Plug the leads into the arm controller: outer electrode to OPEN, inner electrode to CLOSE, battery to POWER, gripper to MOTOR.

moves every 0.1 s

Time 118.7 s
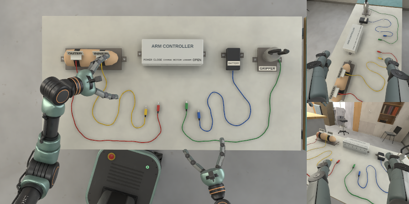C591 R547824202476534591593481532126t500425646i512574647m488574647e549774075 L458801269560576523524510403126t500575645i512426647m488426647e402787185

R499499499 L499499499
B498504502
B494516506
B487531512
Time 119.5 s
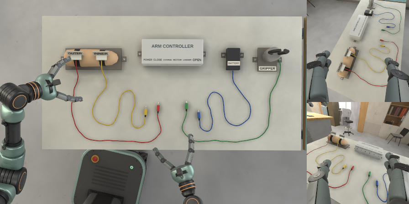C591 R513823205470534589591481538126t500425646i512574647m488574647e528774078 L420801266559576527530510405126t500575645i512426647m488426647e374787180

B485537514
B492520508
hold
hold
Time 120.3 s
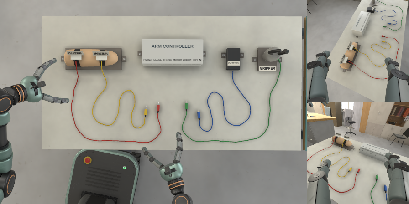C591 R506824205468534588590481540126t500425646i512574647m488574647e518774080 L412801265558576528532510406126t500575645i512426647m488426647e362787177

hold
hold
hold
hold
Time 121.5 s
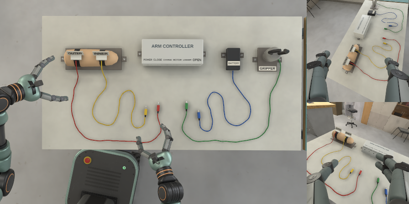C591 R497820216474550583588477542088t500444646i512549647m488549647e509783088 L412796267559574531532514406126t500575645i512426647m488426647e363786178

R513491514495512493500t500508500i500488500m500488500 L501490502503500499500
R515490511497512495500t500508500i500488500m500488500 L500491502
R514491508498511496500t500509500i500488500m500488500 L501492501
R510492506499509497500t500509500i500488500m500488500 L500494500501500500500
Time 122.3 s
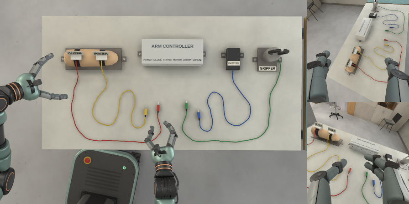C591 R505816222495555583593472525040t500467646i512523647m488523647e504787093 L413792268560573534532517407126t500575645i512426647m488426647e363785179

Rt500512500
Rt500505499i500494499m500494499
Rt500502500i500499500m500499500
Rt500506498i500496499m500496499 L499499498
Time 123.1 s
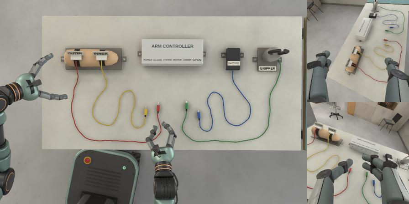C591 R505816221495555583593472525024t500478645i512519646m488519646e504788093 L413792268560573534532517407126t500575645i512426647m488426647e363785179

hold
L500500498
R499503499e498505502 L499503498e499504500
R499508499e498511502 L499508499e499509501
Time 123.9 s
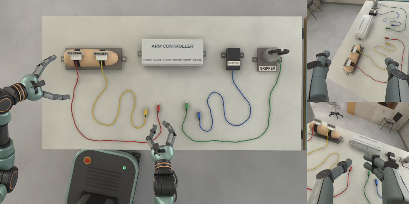C591 R505826222495555583593472524027t500477645i512521646m488521646e503796093 L413802268560573534532517407126t500575645i512426647m488426647e363793179

R499524499e497523501 L499524499e499523499
R499521499e499522501 L499521499e499521500
R499520499e500522501 L499520499e500521501
R500521499e500523501 L500521499e500522501
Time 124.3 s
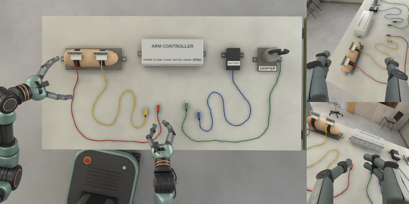C591 R504836222495555583593472525027t500477645i512521646m488521646e503805093 L413812268560573534532517407126t500575645i512426647m488426647e363803178

R500519499e500522501 L500519499e500522501
R500519499e500522501 L500519499e499521501
R500521499e499523501 L499521499e499522500
R500520499e500522501 L499520499e499521501
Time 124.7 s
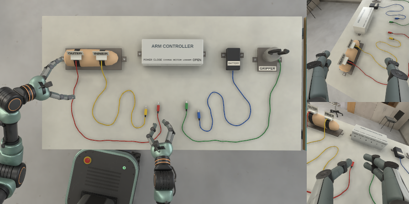C591 R505845222495555583593472524027t500477645i512521646m488521646e503814093 L413821268560573534532517407126t500575645i512426647m488426647e363812178

R499521499e499523501 L499521499e499522501
R499520499e499522501 L500520499e500521501
R500521499e499523501 L500521499e500522500
R500521499e500522501 L500521499e500522500
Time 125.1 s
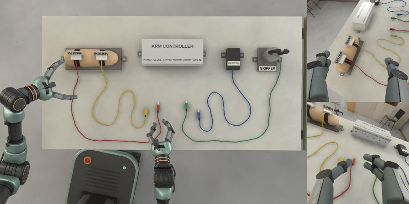C591 R505854222495555583593472524027t500477645i512521646m488521646e503823093 L413830268560573534532517407126t500575645i512426647m488426647e363821178

R500520499e499522501 L499521499e499521500
R499520499e499522501 L499520499e499521500
R499519499e499522501 L499519499e499521501
R499519499e500522501 L499519499e500521501
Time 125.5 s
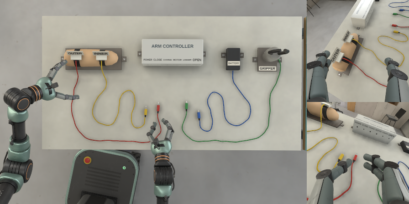C591 R504862222495555583593472524027t500477645i512521646m488521646e503832093 L413838268560573534532517407126t500575645i512426647m488426647e363829178

R500517499e501522501 L500517499e500521502
R500513499e503519501 L500513499e500519503
R500507499e502512501 L500507499e500511502
hold
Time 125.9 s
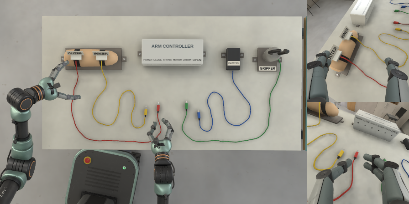C591 R505867222495555583593472525027t500477645i512521646m488521646e504839093 L413843268560573534532517407126t500575645i512426647m488426647e363837179

hold
hold
hold
hold
R499503505
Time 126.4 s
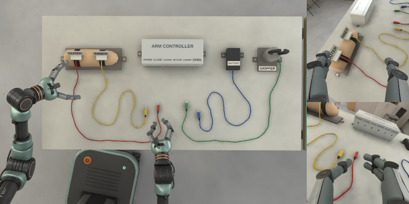C591 R505867221495555583593472525027t500477645i512521646m488521646e504839093 L413843268560573534532517407126t500575645i512426647m488426647e363837179

R498507510499500499500
R498511517
R498514521499499500500
R498517522499499500500
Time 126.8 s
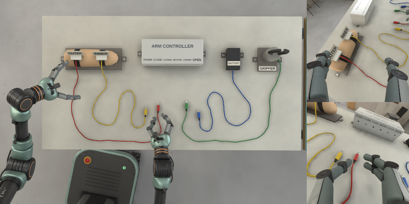C591 R504871228495556583593472525027t500477645i512521646m488521646e498843101 L413843268560573534532517407126t500575645i512426647m488426647e363837179

R498518520499499500500
R498517514
R499515509
R500512503
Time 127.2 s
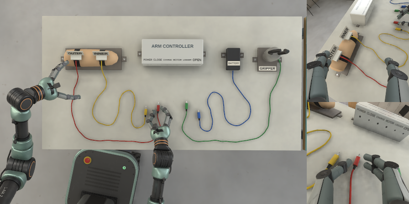C591 R503879235494557582592472526027t500477645i512521646m488521646e493845108 L413843268560573534532517407126t500575645i512426647m488426647e363837179

R500508501
R500504500
hold
R501503499499500499500
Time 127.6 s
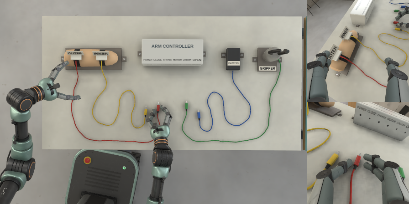C591 R503880235494556582592472526026t500478645i512521646m488521646e493845109 L412843268560573534532517407126t500575645i512426647m488426647e363837179

hold
Rt500498501
Rt500502501i500497501m500497501
R501503500t500503501i500496501m500496501
R501503501t500504500i500496500m500496500
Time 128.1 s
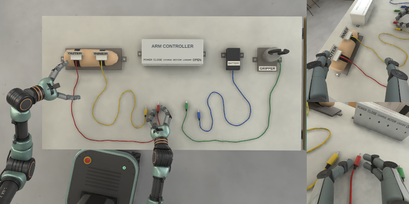C591 R503880235494557582592472527023t500480645i512519647m488519647e493845109 L412843268560573534532517407126t500575645i512426647m488426647e363837179

Rt500505500i500494500m500494500
Rt500505500i500494500m500494500
R501502500i500495500m500495500
Rt500504501i500494500m500494500
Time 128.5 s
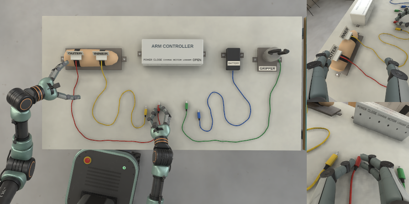C591 R504881236494557582592472527011t500485645i512513647m488514647e493845110 L413843268560573534532517407126t500575645i512426647m488426647e363837179

Rt500504500i500494500m500494500
Rt500505500i500494500
Rt500501500i500494500m500499500
Rt500512494i500491496m500489495
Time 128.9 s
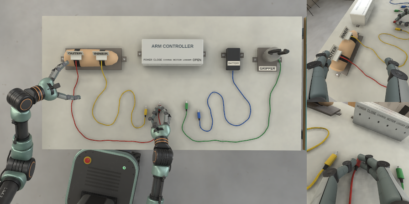C591 R504881236494557582592471526004t500488646i512507647m488512648e493845110 L413843268560573534532517407126t500575645i512426647m488426647e363837179

Rt500524486i500483490m500479489
Rt500532479i500478486m500470484
Rt500527482i500483489m500470484
Rt500526483m500468483
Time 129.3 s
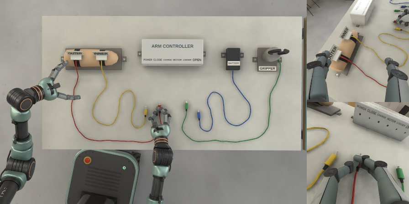C591 R504881236494557582592471526000t500494643i512498642m488513647e493845110 L413843268560573534532517407126t500575645i512426647m488426647e363837179

Rt500525484
Rm500468482
Ri500508503
Ri500515503
Ri500518505
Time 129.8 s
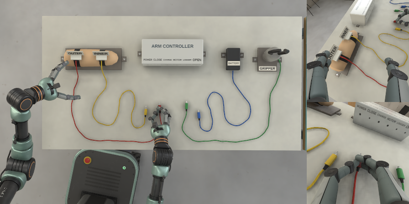C591 R504881236494557582592471526000t500496642i512504644m488514647e493845110 L413843268560573534532517407126t500575645i512426647m488426647e363837179

Rt500523485i500525507m500467482
Rt500521486i500525505
Ri500526503m500465481
Ri500526501
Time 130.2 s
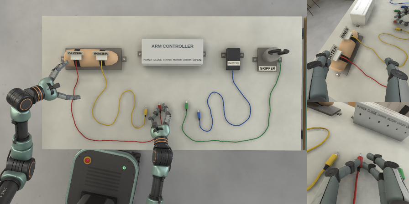C591 R504881236494557582592471526010t500497642i512533651m488515648e493845110 L412843268560573534532517407126t500575645i512426647m488426647e363837179

Ri500526499
Rt500520487i500526496
Ri500526494
Ri500526491
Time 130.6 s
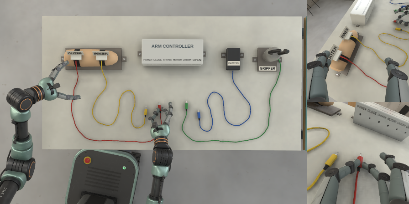C591 R504881236494557582592471526026t500497642i512565648m488515648e493845110 L412843268560573534532517407126t500575645i512426647m488426647e363837179

Ri500525489
hold
R500501499
R501495499
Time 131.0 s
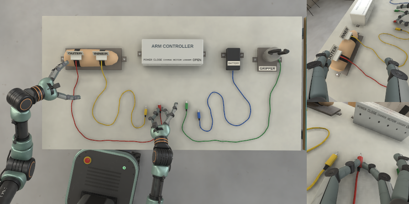C591 R504881236494557582592471526038t500497642i512589638m488515648e493845110 L412843268560573534532517407126t500575645i512426647m488426647e363837179

R502487501
R507478509
R513474519499501500500
R523476530498503500500
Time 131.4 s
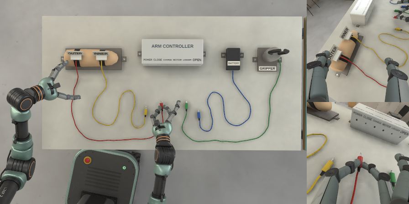C591 R506874240494558581592472526038t500497642i512590637m488515648e496845114 L413843268560573534532517407126t500575645i512426647m488426647e363837179

R531481537498504500500
R538488539497505500500
R541494537497505500500
R544496535497505500500
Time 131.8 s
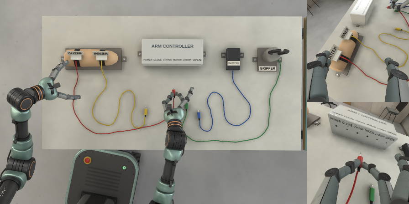C591 R521869256499561579594473522038t500497642i512590637m488515648e504840132 L413843268560573534532517407126t500575645i512426647m488426647e363837179

R543500532497505499500
R540502529498504499500
R535504525499503499500
R527505520
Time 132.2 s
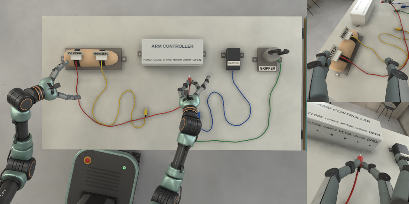C591 R538870268503563577595473518038t500497642i512590637m488515648e509833148 L413843268560573534532517407126t500575645i512426647m488426647e363837179

R520505518
R510503514
R503501509
R500500505
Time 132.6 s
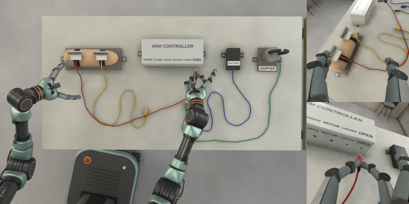C591 R544872275504563577595473517038t500497642i512590637m488515648e510827156 L413843268560573534532517407126t500575645i512426647m488426647e363837179

R500499503
hold
hold
hold
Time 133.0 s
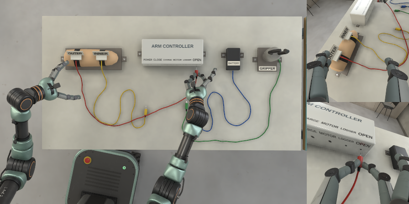C591 R544872276504563577595473517038t500497642i512590637m488515648e510826158 L413843268560573534532517407126t500575645i512426647m488426647e363837179

hold
hold
R499498499
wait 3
R499498499
R499498500
R498497501
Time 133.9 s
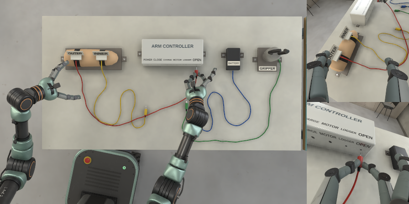C591 R544872276504563577595473517038t500497642i512590637m488515648e510826158 L413843268560573534532517407126t500575645i512426647m488426647e363837179

R498497501501501500500
R499497502
R499498503
R499498504
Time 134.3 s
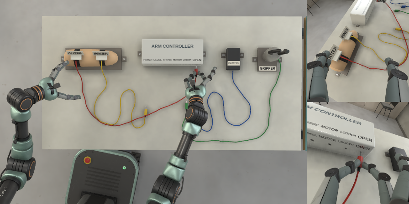C591 R544871278505563578595473516038t500497642i512590637m488515648e510826159 L413843268560573534532517407126t500575645i512426647m488426647e363837179

R499499504
R500499504
R500498504
R499498504
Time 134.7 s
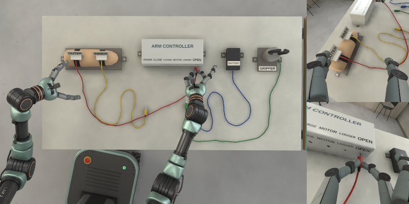C591 R544872279505563578595473516038t500497641i512590637m488515648e509824161 L413843268560573534532517407126t500575645i512426647m488426647e363837179

R499497506
R499497507
R500497507
R499497507
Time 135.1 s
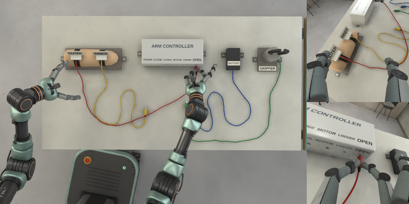C591 R544872280505563577595473516038t500497641i512590637m488515648e509822163 L413843268560573534532517407126t500575645i512426647m488426647e363837179

R499497509
R499497510
R499496511
R500496511
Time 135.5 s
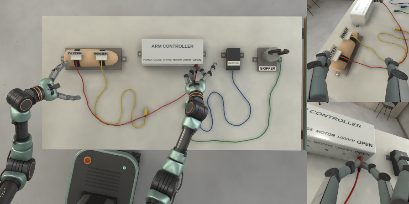C591 R544872282505564577595473516038t500498641i512590637m488515648e509820166 L413843268560573534532517407126t500575645i512426647m488426647e363837179

R499499500501500500500
hold
hold
hold
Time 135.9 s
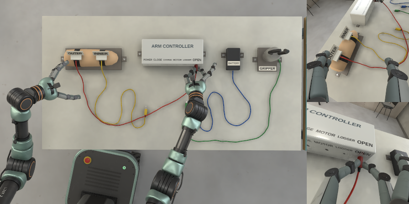C591 R544872282505564577595473516038t500498641i512590637m488515648e509821165 L413843268560573534532517407126t500575645i512426647m488426647e363837179

R499498501
hold
R499498501
R499498498
R499498496
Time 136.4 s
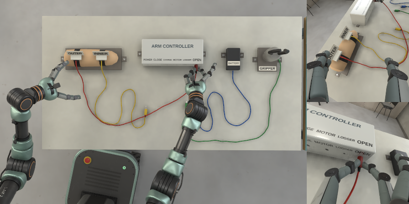C591 R544872281505563577595473516038t500498641i512590637m488515648e509822164 L413843268560573534532517407126t500575645i512426647m488426647e363837179

hold
hold
hold
Rt500495501i500510494m500494497
Rt500482502m500514499
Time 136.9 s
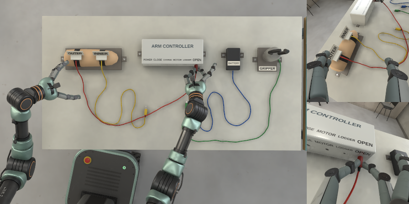C591 R544872281505563577595473516040t500497642i512592636m488515648e509822163 L413843268560573534532517407126t500575645i512426647m488426647e363837179

Rt500480502i500510493m500512498
Rt500481501i500506495m500514499
Rt500498501m500505500
Rt500506502m500499501
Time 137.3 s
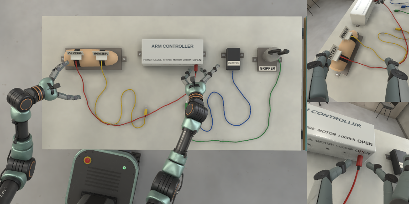C591 R544872281505563577595473516072t500477644i512602629m488528647e509823163 L413843268560573534532517407126t500575645i512426647m488426647e363837179

Rt500509502m500497500
Rt500506501m500497500
hold
hold
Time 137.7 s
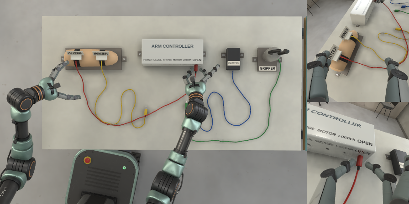C591 R544872281505563577595473516061t500486645i512603629m488525647e509822163 L413843268560573534532517407126t500575645i512426647m488426647e363837179

hold
hold
hold
R500499498
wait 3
R499492493t500492500i500463518m500497500
R497486486i500459518
R492481475
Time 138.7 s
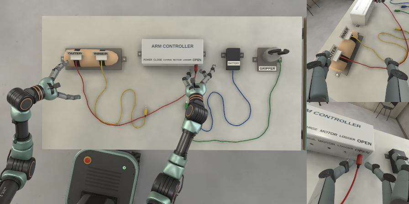C591 R544869278505563577595473516052t500480645i512576643m488523647e510825160 L413843268560573534532517407126t500575645i512426647m488426647e363837179

R485481466501499500500i500481503
R476484460i500486501
R471489457501498500500i500487500
R466493457502497500500i500488500
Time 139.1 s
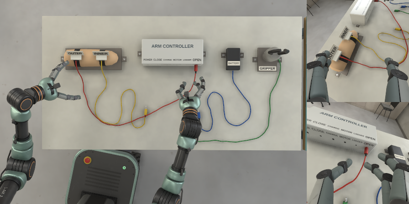C591 R535863263504562578595473517043t500478645i512554646m488522647e510835142 L413843268560573534532517407126t500575645i512426647m488426647e363837179

R464496457502497500500i500488500
R463498458502497500500i500487500
R463500460502496500500i500488500
R460502459502496501500i500488500
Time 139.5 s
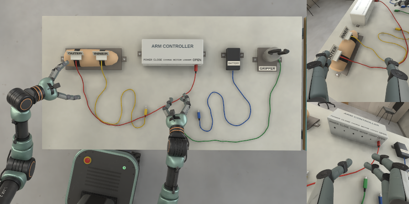C591 R520863246501560580594472520036t500478645i512539646m488522647e507841122 L413843268560573534532517407126t500575645i512426647m488426647e363837179

R460503460502496501500i500488500
R461505461502497500500i500488500
R461507462502497500500i500496500m500499500
R463509466502497500500t500506498i500498499m500495498
